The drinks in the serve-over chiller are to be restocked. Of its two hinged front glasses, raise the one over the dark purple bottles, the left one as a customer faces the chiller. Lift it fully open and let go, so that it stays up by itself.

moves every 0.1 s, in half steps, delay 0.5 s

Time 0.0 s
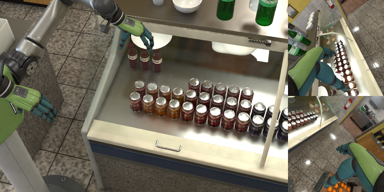C551 R396763444499600500599501489096t515488623i521606624m504606625r487607622l472604602e322744383 L474778531500600500401500511096t515512623i521394624m504394625r487393622l472396602e403761599

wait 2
L502504506
L504508511
L507514519500502500500e495512510
L510520526e493514516
L512528532501504502500e494522517
L516536535501506502500e495528519
L517542538501508502500e493534522
L517552538501508502500e494542524
L516560537501510502500e496546523
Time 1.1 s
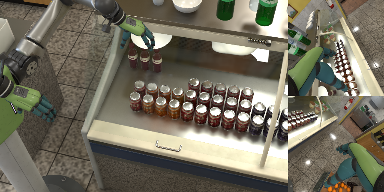C551 R396763444499600500599501489096t515488623i521606624m504606625r487607622l472604602e322744383 L475781534499600500401499511096t515512623i521394624m504394625r487393622l472396602e403763601

L516568530503514501500e497552520
L515576522501518504500e501556519
L516586513501520504500e506562515
L514592503501522502500e508566510
L510594488503528501500
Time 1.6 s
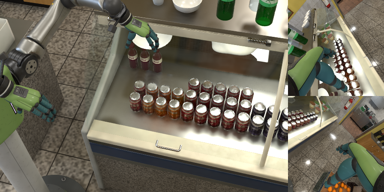C551 R396763444499600500599501489096t515488623i521606624m504606625r487607622l472604602e322744383 L479792544498600500402497518096t515512623i521394624m504394625r487393622l472396602e401771606

L508596476504530500500e516564496
L506594470505530502500e518556491
L503592469508532503500e519548488
L500592466511534502500
L497590458513538499500
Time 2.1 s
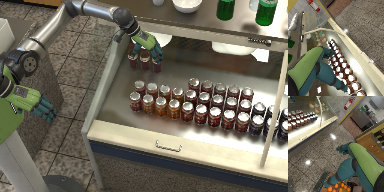C551 R396763444499600500599501489096t515488623i521606624m504606625r487607622l472604602e322744383 L483815548495600502407495536096t515512623i521394624m504394625r487393622l472396602e402787611

L493590453513538501500e526534477
L492580452513538499500e527526475
L493572447514540497500e528522472
L488570447514542497500e529520470
L487562445513542495500e528514468
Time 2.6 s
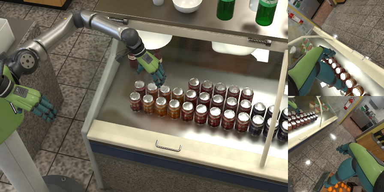C551 R396763444499600500599501489096t515488623i521606624m504606625r487607622l472604602e322744383 L484840539496599511423490563096t515512623i521394624m504394625r487393622l472396602e407802608

L487558445515542494500e530510467
L488552447514542492500e529506465
L488546451514542492500e528500466
L487540456516540492500e528496466
L491534461515538490500e526494467
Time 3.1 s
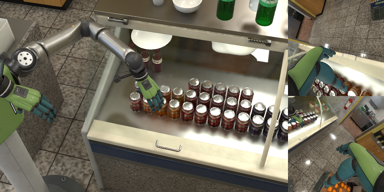C551 R396763444499600500599501489096t515488623i521606624m504606625r487607622l472604602e322744383 L482860526504597524451481585096t515512623i521394624m504394625r487393622l472396602e415810601

L493530464513536491500e523490470
L494524472513534491500e522488472
L495520476514530492500e518488474
L497518482514528492500e516486475
L499514485512524491500e514486480
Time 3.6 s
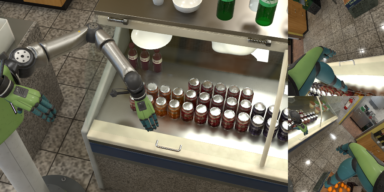C551 R396763444499600500599501489096t515488623i521606624m504606625r487607622l472604602e322744383 L480873513522592533485470594096t515512623i521394624m504394625r487393622l472396602e423811591

L500512489510522492500e511486483
L501508491509518495500e509488484
L502506493507514497500e508492486
L500504496506510498500e505494490
L501502497504506499500e502494495
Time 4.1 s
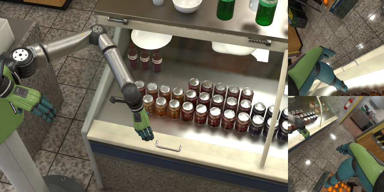C551 R396763444499600500599501489096t515488623i521606624m504606625r487607622l472604602e322744383 L480879506540585536510458590096t515512623i521394624m504394625r487393622l472396602e429808584

L500502500
hold
hold
hold
L500508500500500496500t500495501i500505501m500505500r500505500l500503502
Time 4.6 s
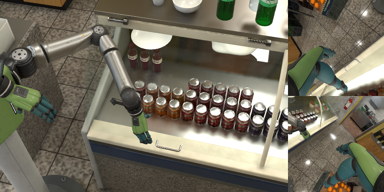C551 R396763444499600500599501489096t515488623i521606624m504606625r487607622l472604602e322744383 L480880504548580535520451585096t515512623i521394624m504394625r487393622l472396602e431805580

L501528497503502490500t500490501i500510501m500511500r500511500l500508504
L502550495507504484500t500489501i500512501m500512500r500512500l500509504
L503570492508506477500t500487500i500512500m500512500r500512500l501508504
L505582490510508475500t500488500i500511500m500512500r500512500l501506503
L507586491510510475500t500488500i500511500m500512500r500512500l501509503
L512582491510514477500t500487500i500512500m500512500r500512500l500509502
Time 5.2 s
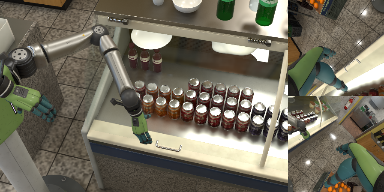C551 R396763444499600500599501489096t515488623i521606624m504606625r487607622l472604602e322744383 L480881504549579535520450584096t515511623i521395625m504395625r487394622l472396602e431805580

L512582493510518481500t500488500i500512500m500512500r500512500l500511501
L516578496509520486500t500490500i500511500m500511500r500511500l499506499
L519570499508522488500t500493500i500505500m500505500r500505500
L519560504507520491500t500498500i500504500m500504500r500504500l499506499
L515544505506516493500t500498500l500503500
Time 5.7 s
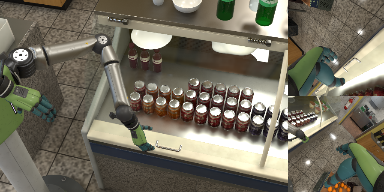C551 R396763444499600500599501489096t515488623i521606624m504606625r487607622l472604602e322744383 L482899502565565538513440579063t515492624i521414626m504414625r488414622l473409609e434813573

L510528505504512494500t500496499i500504499m500503499l500505500
Lt500499500i500501500m500501500l500501500
Lt500499500l500502500
hold
Li500499500
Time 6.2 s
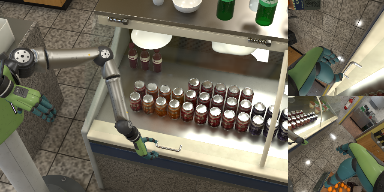C551 R396763444499600500599501489096t515488623i521606624m504606625r487607622l472604602e322744383 L487919501579553531518432571037t515479624i521428626m504427625r488427622l472422609e434824565

L504506505
L511518513
L519528521
L523532526
L523530526t500495500i500505500m500505500r500505500l500504500
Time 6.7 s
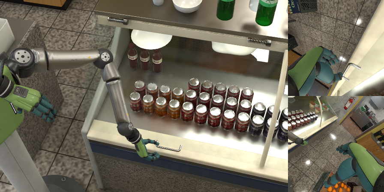C551 R396763444499600500599501489096t515488623i521606624m504606625r487607622l472604602e322744383 L489922502582550527520430568033t515477624i521430626m504429625r488428622l472426610e434826564

L521528522
L516524520i500505500m500505500r500505500l500504500
L511516513t500496500i500505500m500505500r500505500l500505500
L507508506t500496500i500505500m500505500r500505500l500505500
Lt500496500i500505500m500505500r500505500l500506500
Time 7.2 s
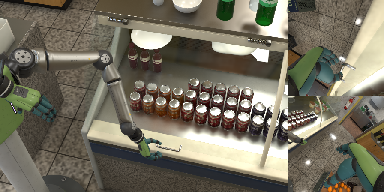C551 R396763444499600500599501489096t515488623i521606624m504606625r487607622l472604602e322744383 L493928506582550527520430569033t515477624i521429625m504429625r488428622l472427610e433828564

Lt500496500i500506500m500505500r500505500l500506500
Lt500496500i500505500m500505500r500505500l500506500
Lt500496500i500506500m500505500r500505500l500506500
Lt500496500i500506500m500505500r500505500l501506500
Lt500496500i500506500m500505500r500505500l501506500
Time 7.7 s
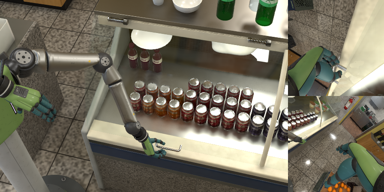C551 R396763444499600500599501489096t515488623i521606624m504606625r487607622l472604602e322744383 L497933510582550527520430569019t515471624i521437626m504437625r488436622l472434610e433831563

Lt499496500i500505500m500505500r500505500e507490491
Lt499496500r500504500e514478480
Lt500495500r500500499e516472475
Lr500502499e515472473
Lt501487495i499509496m500504498r500503499l500504500e514472471
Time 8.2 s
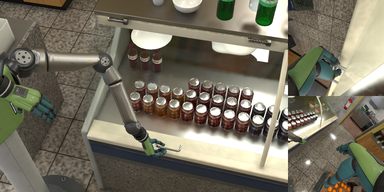C551 R396763444499600500599501489096t515488623i521606624m504606625r487607622l472604602e322744383 L497933510582550527520430569006t516465624i521445626m504444626r488444622l472443610e433831563

Lt503473487i498518493m500508496r501504498e513472467
Lt506462476i497524487m501512493r501507497e513474467
Lt507464478i497523488e510476466
Lr501506498
Lt507467480
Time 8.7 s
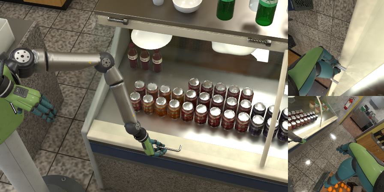C551 R396763444499600500599501489096t515488623i521606624m504606625r487607622l472604602e322744383 L496933510582550527520430569000t515461625i521449626m504449626r487446622l473447610e436825558

hold
hold
L499498496
L497490486498496501500
L493480477494496502500
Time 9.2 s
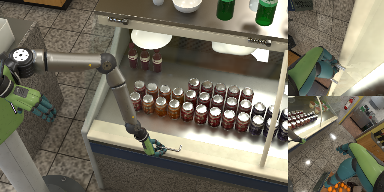C551 R396763444499600500599501489096t515488623i521606624m504606625r487607622l472604602e322744383 L497933511582550527520430568000t513455622i522452625m503451625r487446622l473451610e439819551

L489466461493496503500
L488456451491496505500
L483442440488496507500
L483432434486494508500
L483424434486494508500
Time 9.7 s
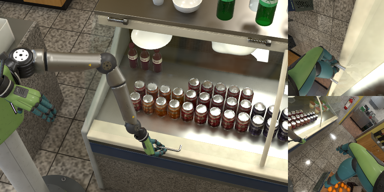C551 R396763444499600500599501489096t515488623i521606624m504606625r487607622l472604602e322744383 L497933510582551527521430569000t513456622i522452625m503451625r487446622l473451610e439819550

L484422436486494508500
L484418437485494510500
L486416441485494510500
L487414445484494508500
L488414447484494508500
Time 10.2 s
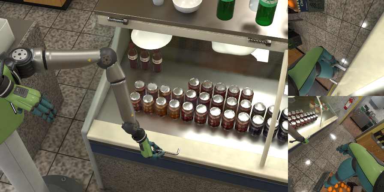C551 R396763444499600500599501489096t515488623i521606624m504606625r487607622l472604602e322744383 L493920498578558524523439576000t514456622i522452625m503451625r487446622l473451610e441809549

L489412450486496508500
L491410454486496508500
L492408456485496510500
L493406460485496510500
L495404464484496508500
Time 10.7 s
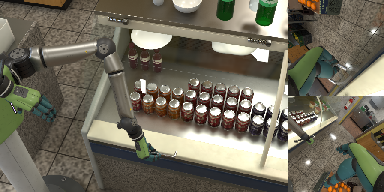C551 R396763444499600500599501489096t515488623i521606624m504606625r487607622l472604602e322744383 L488899482572567517525452584000t514456623i522452625m503451624r487446622l473451610e441794549

L496404467484496508500
L497402471484496508500
L498400473482496509500
L500400477482496509500
L502402482482498509500
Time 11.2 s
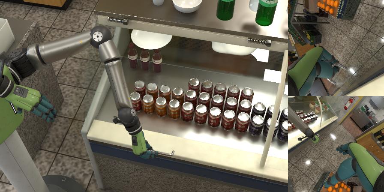C551 R396763444499600500599501489096t515488623i521606624m504606625r487607622l472604602e322744383 L485876471567574507527466590000t514456622i522452625m503452624r487445622l473451610e438778550

L503400486481498507500
L502402489483498506500
L503400492482498509500
L505400496482498509500
L506400500481498507500
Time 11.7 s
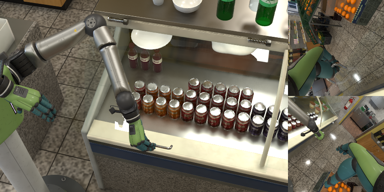C551 R396763444499600500599501489096t515488623i521606624m504606625r487607622l472604602e322744383 L483851464561579496528483595000t514455622i522452625m504453624r487445623l473451610e434770558

L508404503481498507500
L508422505483498506500
L508442503487498505500
L507466502
L506486500498500501500
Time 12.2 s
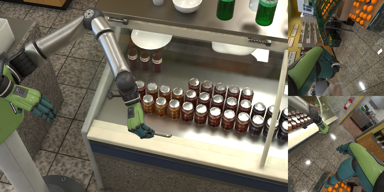C551 R396763444499600500599501489096t515488623i521606624m504606625r487607622l472604602e322744383 L482825462556581483528501596000t514455622i522452625m504453624r487445623l473451610e431771569

hold
L504502499
hold
Le493476494
Le488458490
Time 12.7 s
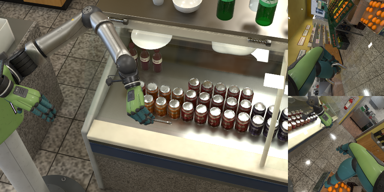C551 R396763444499600500599501489096t515488623i521606624m504606625r487607622l472604602e322744383 L482807462553580472528515595000t514455622i522452625m504453624r487444623l473451610e430773574

L503500497e484452487
Le483452485
Le483452483
Le483456483
L502498499t507469482i497521489m501508496r501505498e483458483
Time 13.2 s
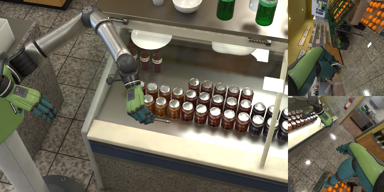C551 R396763444499600500599501489096t515488623i521606624m504606625r487607622l472604602e322744383 L482807463552580472528515595000t513454622i522452625m503453624r487445623l473451610e429771574

Lt507470482e483460483
Lt507468480i497522488m502508495r501504498e486470486
hold
hold
Lm502509495
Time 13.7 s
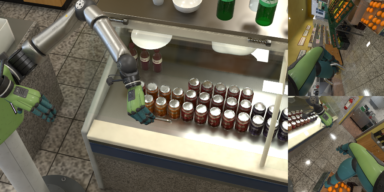C551 R396763444499600500599501489096t515488623i521606624m504606625r487607622l472604602e322744383 L483807462552581472528515595000t513454622i522452625m503452624r488449621l473451610e425759570

L501492502499500498500
L501476504497498497500
L501456508496498495500
L502440512495498491500
L505424518493498488500
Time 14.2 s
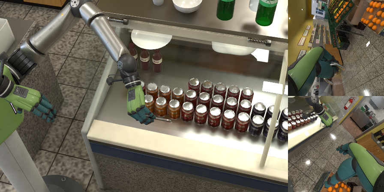C551 R396763444499600500599501489096t515488623i521606624m504606625r487607622l472604602e322744383 L483806462552581472528515595000t513453622i521452625m503452624r488450621l473451610e422753567

L505412524492496486500t506475487i498519491m501508496r500503499
L505408530495496481500t505478489i498517492m501507496
L506408532497496475500t505477488i498518491r500504498
L507414534499494475500t506474486i498520491m500508496r500505497
L507422536499494475500t506470483i497522489m500509495r501506497
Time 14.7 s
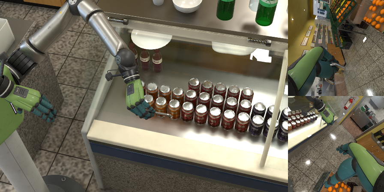C551 R396763444499600500599501489096t515488623i521606624m504606625r487607622l472604602e322744383 L483800463555578471528516595000t513453622i521452625m504452624r488449621l473451610e420752570

L507434534500496478500t507468480i497525487m501510494
L505446530502496482500
L506460526501496485500t507468480
L502470521502496489500m502507496
L499484515503496492500t506469481
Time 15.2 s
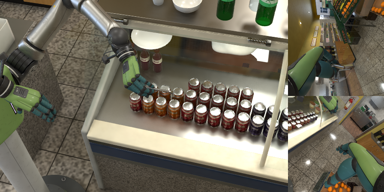C551 R396763444499600501599501489096t515488623i521606624m504606625r487607622l472604602e322744383 L485773471570564469528516595000t514454622i521449626m504452625r487448622l473451610e413748578

L498496507
hold
hold
Lt504478488i497521491m502505497r500504498
Lt501493497i499506498m501501499r500501500
